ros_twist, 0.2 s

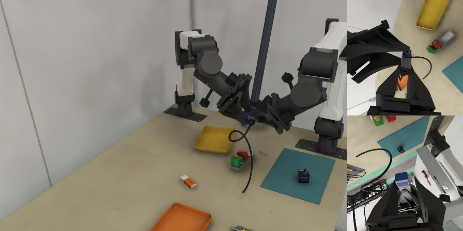R 336 118 210, -24 77 -59, -95 -7 29, 45. L 342 152 219, 22 -78 -58, -29 52 -80, 20. Camera 1158 494 648, -71 -56 -43, -59 80 -6

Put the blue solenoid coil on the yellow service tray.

right_twist: {linear: {x: 0.015, y: -0.001, z: -0.006}, angular: {x: 0.00, y: -0.05, z: -0.02}}
right_gripper: {position: 0.019}
left_twist: {linear: {x: -0.009, y: -0.003, z: 0.003}, angular: {x: -0.03, y: 0.05, z: -0.01}}
left_gripper: {position: 0.010}
